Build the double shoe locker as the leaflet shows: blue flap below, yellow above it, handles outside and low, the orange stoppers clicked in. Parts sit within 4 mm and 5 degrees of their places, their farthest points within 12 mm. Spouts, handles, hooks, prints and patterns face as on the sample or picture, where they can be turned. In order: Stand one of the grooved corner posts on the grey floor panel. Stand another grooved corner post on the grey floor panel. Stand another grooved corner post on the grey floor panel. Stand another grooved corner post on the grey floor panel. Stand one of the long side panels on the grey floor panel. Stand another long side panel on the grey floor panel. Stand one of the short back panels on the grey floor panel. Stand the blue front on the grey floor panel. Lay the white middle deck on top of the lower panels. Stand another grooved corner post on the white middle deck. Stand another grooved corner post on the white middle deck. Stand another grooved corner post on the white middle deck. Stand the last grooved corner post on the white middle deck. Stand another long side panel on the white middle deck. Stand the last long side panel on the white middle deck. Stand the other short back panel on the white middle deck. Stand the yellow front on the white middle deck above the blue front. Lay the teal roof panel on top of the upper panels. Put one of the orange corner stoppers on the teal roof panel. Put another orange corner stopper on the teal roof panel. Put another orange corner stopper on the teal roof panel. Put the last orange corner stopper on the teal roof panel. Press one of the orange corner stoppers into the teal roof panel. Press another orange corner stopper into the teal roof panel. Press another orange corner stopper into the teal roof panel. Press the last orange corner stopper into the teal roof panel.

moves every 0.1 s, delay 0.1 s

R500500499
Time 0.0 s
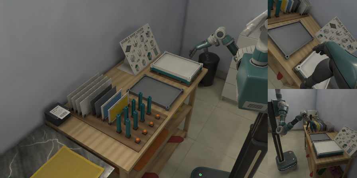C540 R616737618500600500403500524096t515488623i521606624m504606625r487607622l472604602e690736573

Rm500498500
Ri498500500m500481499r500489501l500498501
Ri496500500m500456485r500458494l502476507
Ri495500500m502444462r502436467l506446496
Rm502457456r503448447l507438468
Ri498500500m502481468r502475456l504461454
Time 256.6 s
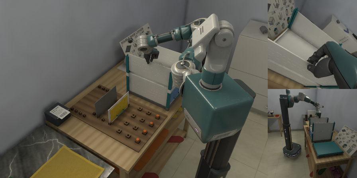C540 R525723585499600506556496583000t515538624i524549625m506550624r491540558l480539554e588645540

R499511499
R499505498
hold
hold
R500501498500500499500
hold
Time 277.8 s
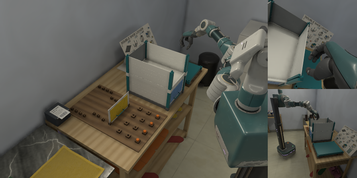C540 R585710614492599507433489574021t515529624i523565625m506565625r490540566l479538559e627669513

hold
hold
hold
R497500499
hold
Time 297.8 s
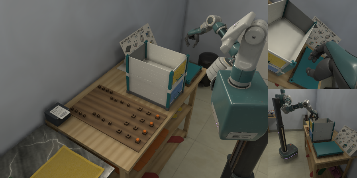C540 R597709620497600503417496556022t515528624i523565625m507565625r490540566l479539560e647685531

B495461482
B495460481
B495458480
B495456479
B495455479
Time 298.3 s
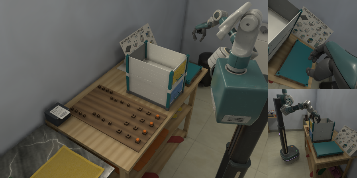C540 R614709641497600503421496562022t515528624i523564625m507565625r490540566l479539560e658685548

B495454479
B495453479
B495452478
B494452478
B494451477
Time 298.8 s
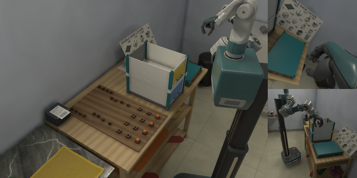C540 R634709664497600503426496567022t515528624i523565625m507565625r490540566l479539560e670685568

B494450477
B495450477
B494450477
B494450477
B494450477
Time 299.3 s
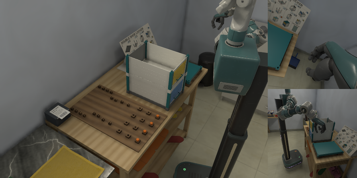C540 R658709686498600503432496573022t515528624i523565625m507565625r490540566l479539560e686685588

B495450477
B495450477
B494450477
B494451477
B494452478
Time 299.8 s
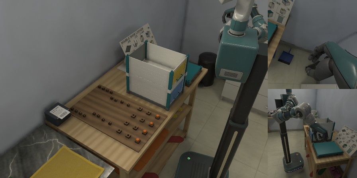C540 R683709707498600504438496579022t515528624i523565625m507565625r490540566l479539560e704685606

B495453478
B495453479
B495454479
B495455479
B495457480
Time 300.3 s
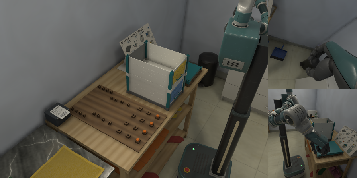C540 R709709724498600504445496583022t515528624i523565625m507565625r490540566l479539560e721685622

B495458481
B496460482
B496462482
B496463482
B496464483
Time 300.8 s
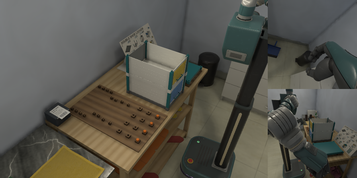C540 R732709737498600504450496587022t515528624i523565625m507565625r490540566l479539560e738685635

B496466484
B496469486
B497471487
B497473488
B498474488
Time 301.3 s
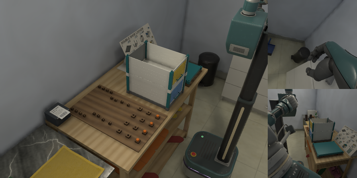C540 R751709747499600504455496589022t515528624i523564625m507565625r490540566l479539560e752685645

B498477489
B498479490
B498482492
B498484493
B499486494
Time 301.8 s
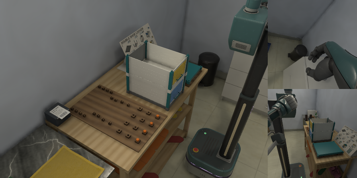C540 R764709752499600504458496591022t515528624i523565625m507565625r490540566l479539560e762685651

B499488494
B499491496
B499494497
B500497499
hold
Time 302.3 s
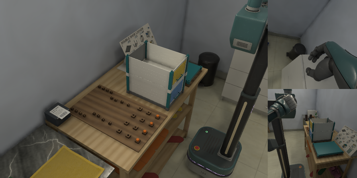C540 R770709755499600504460496591022t515528624i523564625m507565625r490540566l479539560e766685654

hold
hold
hold
R488505497499502500500
R476510493497504500500
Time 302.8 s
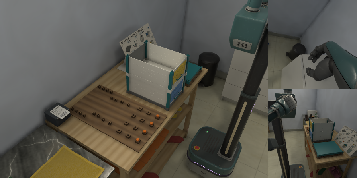C540 R769709755499600504460496591022t515528624i523564625m507565625r490540566l479539560e766685654

R466514489496505500500
R460517488495506500500
R454520487494507501500
R451522486494508501500e498509495
R450522486494509501500e497509498
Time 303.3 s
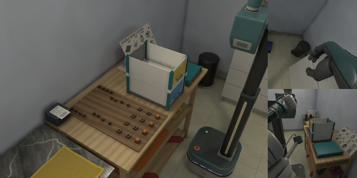C540 R751718749498600496470504595022t515528624i523564625m507565625r490540566l479539560e767688648

R449522485494509501500e497507501
R449522485493508501500e496505505
R450523485493508500500e495506509
R450523486494508500500
R449523485494509501500
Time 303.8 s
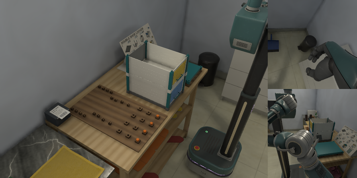C540 R726730741496599485484514598022t515528624i523564625m507565625r490540566l479539560e765692648

R450522485494509501500e492505518
R450522485493508501500e490506521
R450522485493508501500e488506524
R450522485494508501500e486506526
R450523485494509500500e484506528
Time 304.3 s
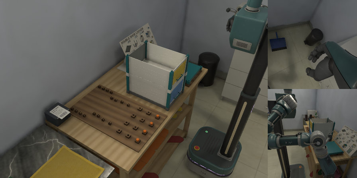C540 R700742733492596475498525597022t515528624i523564625m507565625r490540566l479539560e761695657

R452522485494508500500e482505529
R460518488495507501500
R469514491496505501500e489495524
R475511493497505501500e496460537
R475511492497505500500e491423556
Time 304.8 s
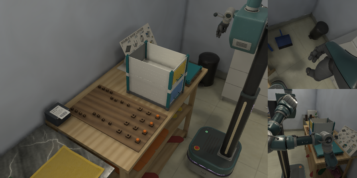C540 R680752727487594468510534594022t515528624i523564625m507565625r490540566l479539560e753696671

R468514489496506500500e471414566
R460518487495507501500
R455520487494508501500
R453521487494509500500e430470545
R451522486494509500500
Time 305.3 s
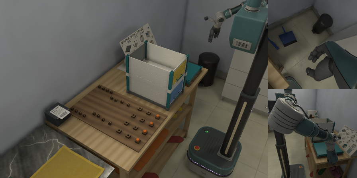C540 R661761721483590461520542589022t515528624i523564625m507565625r490540566l479539560e736662700

R452522486495508501500
R452521485495508501500
R452521485494508501500
R452522485494509501500
R452522485494509501500e479550498
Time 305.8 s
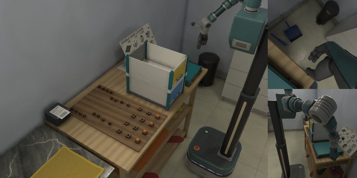C540 R635773713476585454532552579022t515528624i523564625m507565625r490540566l479539560e700658714

R454522485494508501500e481550496
R456523486494509501500e473544494
R459521487495507501500
R468513490497505501500
R476511492498504500500
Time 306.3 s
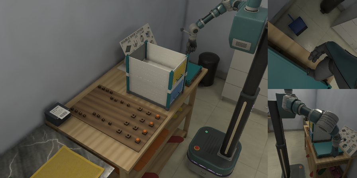C540 R612784706468580449541560569022t515528624i523564625m507565625r490540566l479539560e683675712

R482509493498504500500
R489505496
hold
R500499499
hold
hold
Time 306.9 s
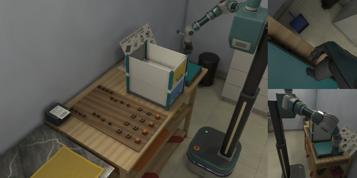C540 R605787704466579449544562565022t515528624i523564625m507565625r490540566l479539560e675680710

hold
R501499499
R502499498
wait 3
Rt500484500r500498493l501498495
Rt500470501
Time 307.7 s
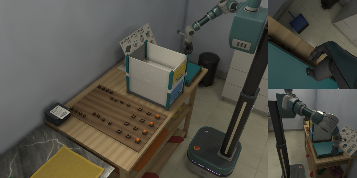C540 R606787704466579449544562565022t515528624i523564625m507565625r490540566l479539560e676680710

Rt501473501
Rt501481500
Rt500485498
Rt499488498
hold
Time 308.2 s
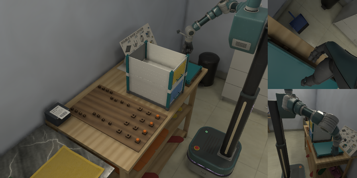C540 R606787704466579449544562565056t516494624i523564625m507565625r491538559l479537555e676680710

hold
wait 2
R499507495
R498514490
R497520487
R497519488501501501500
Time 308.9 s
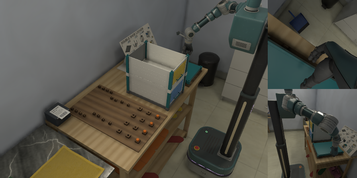C540 R605791701466579449544562566062t515488623i523564625m507565625r491538559l479537555e674682709

R498517491
R499513494e492508495
R498509495e491505496
R497506494
R497503493
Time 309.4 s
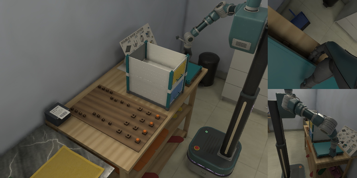C540 R604799698465579449544562565062t515488623i523565625m507565625r491538559l479537555e670686707

R497501493
R498500495
R499499497
hold
hold
R499499497499500500500
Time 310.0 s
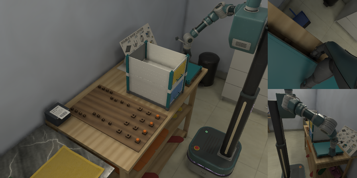C540 R603799696465579449544562565062t515488623i523565625m507565625r491538559l479537555e668687706

R499499496498500501500
R498499495498500501500
R498499495498500502500
R499498496496500503500i500499500
R501497498493500505500
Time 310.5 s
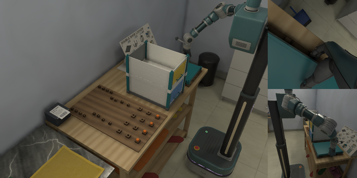C540 R602799695464577447543564564063t515488623i524566625m507565625r491538559l479537555e669688706

R502496500490500507500
R502495501488500508500
R503495502487500509500
R503495502487500509500
R503495502487500509500
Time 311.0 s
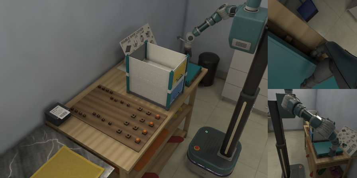C540 R602797695456562435535579551063t515488623i524566626m507566625r491538559l479537555e677691707

R502494502487499509500m499498500
R502495501487499509500
R501495501488500509500i500499500
R501495500488500509500m500498499
R501495500487500509500
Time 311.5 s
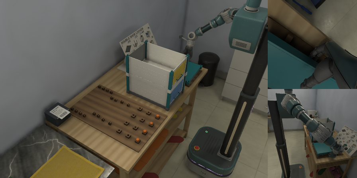C540 R603794696448538423521593531064t515488623i524566626m506566626r491538559l479537555e684698704

R502495500487500509500
R502495501487500509500
R501495501489500508500
R501496499490500507500
R501496499493500506500
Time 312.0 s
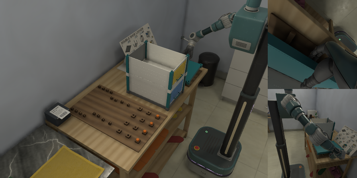C540 R603792697444512418507599510064t515488623i524567626m506567626r491538559l479537555e683706699

R501497499495500504500
hold
hold
hold
R500499499497500502500
